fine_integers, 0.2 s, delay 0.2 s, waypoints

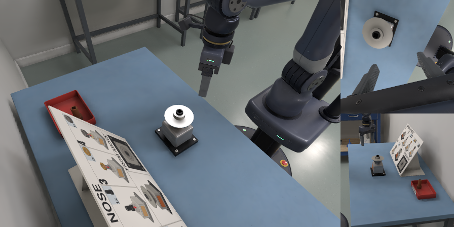R 472 -112 234, 0 0 -100, -82 -57 0, 79. Camera 837 156 612, -43 -48 -76, -78 62 6
47240,-11157,23415,-27839,14509,46,7948

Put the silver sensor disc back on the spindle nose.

done
